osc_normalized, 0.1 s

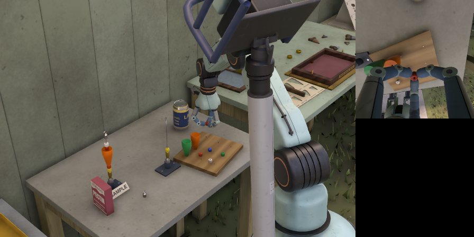R 546 -218 107, 0 0 -100, -58 -82 0, 11, tips 0 -15 132, 11 6 132, -12 6 132. Base. Camera -591 917 1119, 65 -56 -52, -66 -75 -2

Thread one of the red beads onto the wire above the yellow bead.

[0.003, 0.025, 0.139, -0.004, -0.009, 0.079, 1.00, 0.000, 0.000, 0.000, 0.000, 0.000, 0.000, 0.000, 0.000, 0.000, 0.000, 0.000, 0.000]
